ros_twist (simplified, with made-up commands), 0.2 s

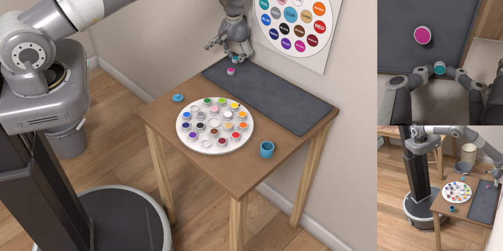R 685 352 830, 8 9 -99, -57 82 2, 23, tips 0 -25 175, 30 120 161, 0 21 177, -30 121 160. Base. Camera 312 -786 1687, 10 69 -72, 98 -21 -7

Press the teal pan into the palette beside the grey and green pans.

twist: {linear: {x: 0.000, y: 0.000, z: 0.003}, angular: {x: 0.00, y: 0.00, z: 0.00}}
gripper: {position: 0.008}
thumb: {thumb_x: 0.000, thumb_y: 0.007, thumb_z: -0.002}
index: {index_x: 0.000, index_y: -0.024, index_z: 0.017}
middle: {middle_x: 0.000, middle_y: -0.006, middle_z: -0.002}
ring: {ring_x: 0.000, ring_y: -0.024, ring_z: 0.017}
cmd_vel: {linear: {x: 0.000, y: 0.000}, angular: {z: 0.00}}
